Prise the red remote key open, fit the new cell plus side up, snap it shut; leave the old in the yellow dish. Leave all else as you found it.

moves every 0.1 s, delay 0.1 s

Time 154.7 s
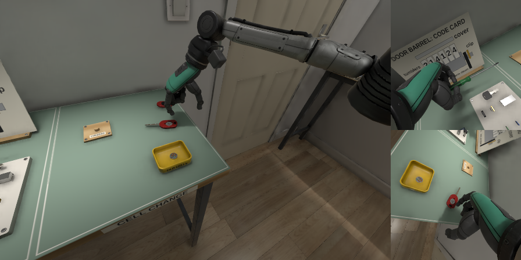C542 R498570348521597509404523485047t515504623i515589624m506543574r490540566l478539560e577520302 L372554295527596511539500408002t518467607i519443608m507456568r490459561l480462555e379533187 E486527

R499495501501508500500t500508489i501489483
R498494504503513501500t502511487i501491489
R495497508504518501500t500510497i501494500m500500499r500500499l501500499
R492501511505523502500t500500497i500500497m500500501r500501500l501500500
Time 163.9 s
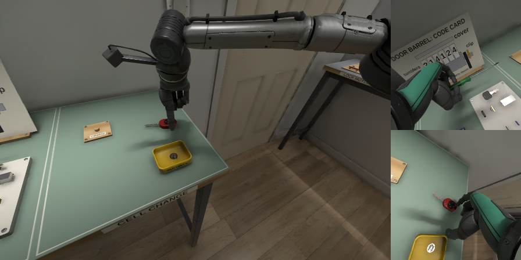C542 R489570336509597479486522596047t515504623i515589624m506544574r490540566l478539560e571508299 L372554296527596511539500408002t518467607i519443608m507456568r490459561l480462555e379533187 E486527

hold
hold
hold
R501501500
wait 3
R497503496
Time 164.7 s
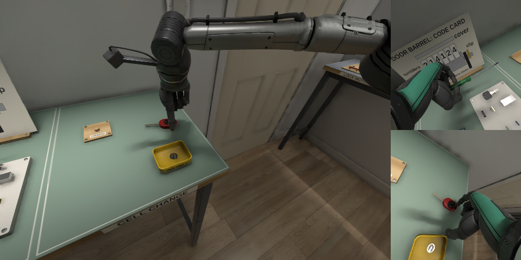C542 R489570336509597479486522596047t515504623i515589624m506544574r490540566l478539560e571508299 L372554296527596511539500408002t518467607i519443608m507456568r490459561l480462555e379533187 E486527

R495506493500499500500
R495509493
R497509497
R499508499
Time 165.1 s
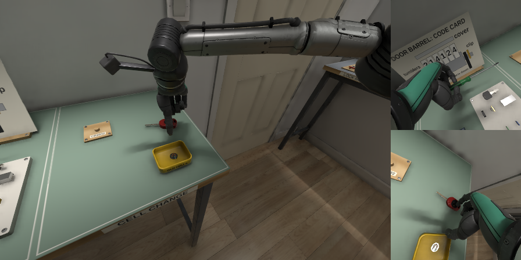C542 R488573334509597479485522596047t515504623i515589624m506544574r490540566l478539560e570509300 L372554296527596511539500408002t518467607i519443608m507456568r490459561l480462555e379533187 E486527

R500507500
R500506499
R501509499499500500500e500500500
R501512499
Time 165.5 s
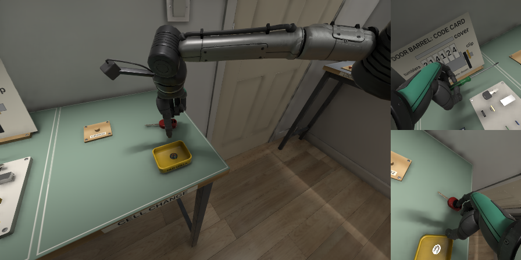C542 R487575335508598480485521597047t515504623i514588624m506544574r490540566l478539560e570510301 L372554296527596511539500408002t518467607i519443608m507456568r490459561l480462555e379533188 E486527

R501515499
R501518499i502502500
R502521499
R502521498i503504501
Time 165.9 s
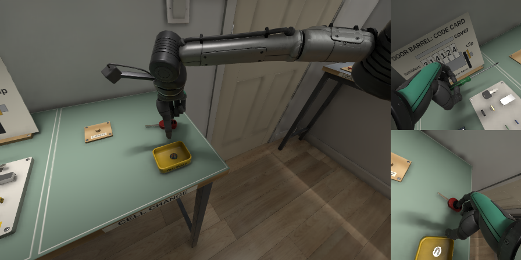C542 R487576336507598483485518597045t516504623i514586622m506544574r490540566l478539560e570510301 L372554296527596511539500408002t518467607i519443608m507456568r490459561l480462555e378534188 E486527

Ri503505502
Ri503506502
Ri504507502
hold
R502516498t500503495i502498492
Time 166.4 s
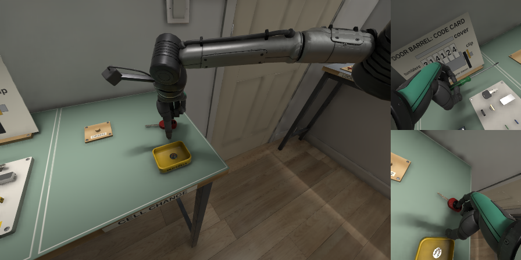C542 R487576336507599484485517597046t516504623i514586623m506544574r490540566l478539560e570510301 L372554296527596511539500408002t518467607i519443608m507456568r490459561l480462555e378534188 E486527

R501511498t500509489i502492485
R501505498t501513488i502491492
R500494499t500515496i501488499m500500498r500500498l501500498
R501488499t501522493i502481495m500500497r500500497l501500497
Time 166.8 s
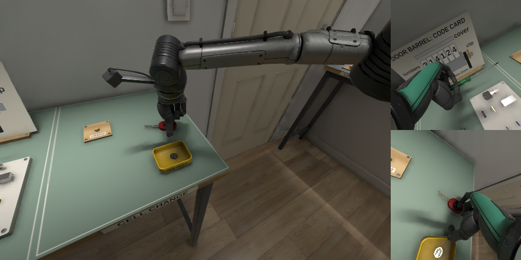C542 R488576334509597479485522596025t516519613i516575614m506544573r490540565l479539559e570510300 L372554296527596511539500408002t518467607i519443608m507456568r490459561l480462555e379533187 E486527

R501490499t502526491i504475487m500500497
R501492500t500494494i500507495m500500502r500500502l500500502
R500492500i498516500m500500502r500500502l500500502
R500493501501500499500
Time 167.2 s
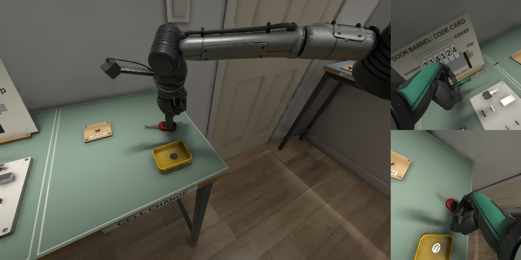C542 R488573334509597479485523596018t516524607i517571607m506543573r490540565l479539559e570509300 L372554296527596511539500408002t518467607i519443608m507456568r490459561l480462555e379533187 E486527

R499497503503499497500m500500501r500500501
R499501507505499494500
R499504509507499491500
R499505512510498489500e478491499
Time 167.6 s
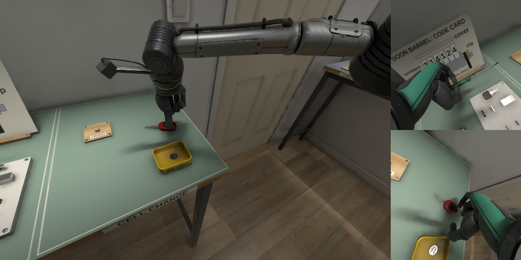C542 R488573337516597485485518597029t516517607i516577607m506543574r490540566l479539559e566508300 L372554296527596511539500408002t518467607i519443608m507456568r490459561l480462555e379533187 E486527

R498507513511498487500e474492499
R498506513511498487500
R499506512510498488500
R500505510509498490500
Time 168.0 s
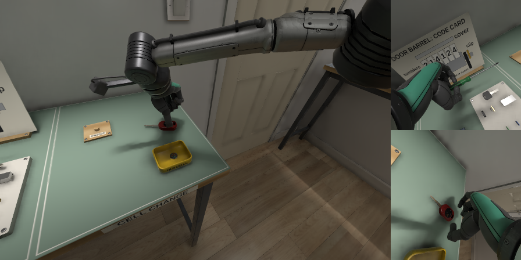C542 R488575342533594500484506599029t516517607i516577607m506543574r490540566l479539559e557505300 L372554295527596511539500408002t518467607i519443608m507456568r490459561l480462555e379533187 E486527

R500504507507499492500
R499502505505499495500
hold
hold
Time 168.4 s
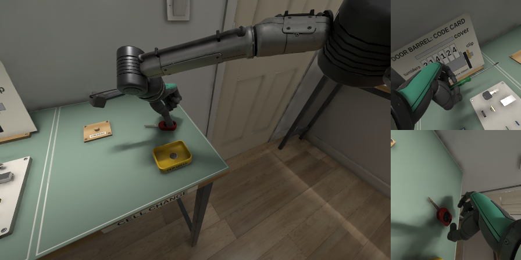C542 R488576345541591507483500599029t516517607i516577607m506543574r490540566l479539559e553505300 L372554295527596511539500408002t518467607i519443608m507456568r490459561l480462555e379533187 E486527

hold
R500507495500505501500
R499513492500510500500
R499516493500509500500
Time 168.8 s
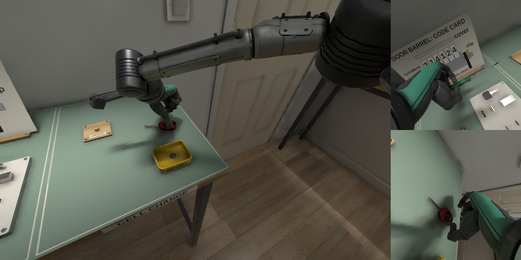C542 R487579343541591504491500600029t516517607i516577607m506543574r490540566l479539559e551507300 L372554295527596511539500408002t518467607i519443608m507456568r490459561l480462555e379533187 E486527

R499513497
R500509499
R501503499
hold
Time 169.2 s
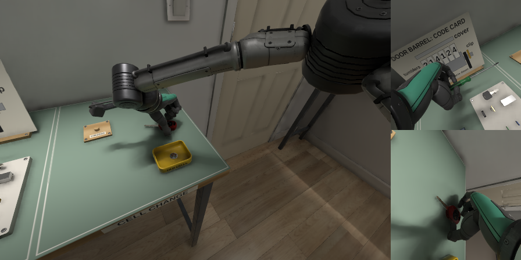C542 R487582342541591503493500600029t516517607i516577607m506543574r490540566l479539559e549508301 L372554295527596511539500408002t518467607i519443608m507456568r490459561l480462555e379533187 E486527

hold
hold
Rt501506499i501495500
hold
hold
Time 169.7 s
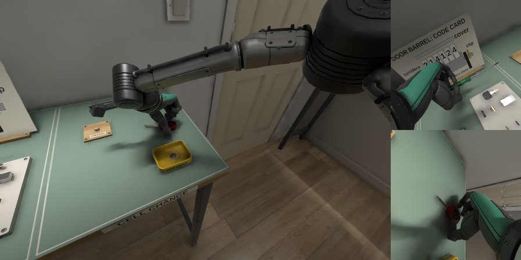C542 R488582342541591503493500600023t517520607i517574607m506543574r490540566l479539559e549508301 L372554295527596511539500408002t518467607i519443608m507456568r490459561l480462555e379533187 E486527

Ri500495500
R500500500t500501500i500495500
Rt500501500
Rt499498500i500499500
